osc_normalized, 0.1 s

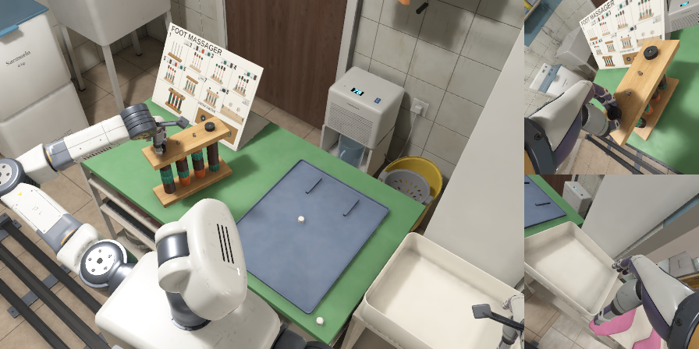R 354 -517 272, 0 0 -100, 100 0 0, 96, tips 15 -12 123, 21 106 124, 4 106 125, -13 107 122, -28 104 102. L 476 423 217, -1 0 -100, -84 -55 1, 22, tips 15 -28 124, 24 -65 126, 6 -65 125, -10 -40 61, -21 -40 55. Base. Camera -203 -269 1186, 57 31 -76, 48 -88 0

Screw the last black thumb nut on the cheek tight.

[0.000, 0.000, 0.000, 0.000, 0.000, 0.000, -1.00, 0.000, 0.000, 0.000, 0.000, 0.000, 0.000, 0.000, 0.000, 0.000, 0.000, 0.000, 0.000, 0.000, 0.000, 0.000, 0.002, -0.003, -0.001, -0.005, 0.000, -0.301, 0.85, 0.000, 0.000, 0.000, 0.000, 0.000, 0.000, 0.000, 0.000, 0.000, 0.000, 0.000, 0.000, 0.000, 0.000, 0.000, 0.000, 0.000, 0.000]
